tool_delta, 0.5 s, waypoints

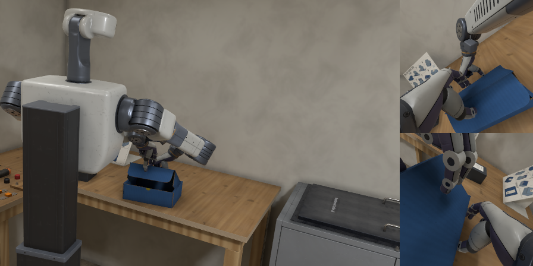R -129 725 1810, -5 98 -20, -95 2 31, 66, tips 15 6 124, 24 87 125, 6 87 125, -10 40 66, -21 39 59. L -159 619 1706, 3 99 15, -22 15 -96, 59, tips 14 -8 124, 24 -82 125, 6 -82 126, -10 -40 66, -21 -39 60. Base. Camera 1630, 3 26 97, 99 -10 0

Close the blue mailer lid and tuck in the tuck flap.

R500500500500500500499t502500500i501500501m500499500r500500500l500500500 L499490512500500500485t501489500i500500500l500500500 B500500500
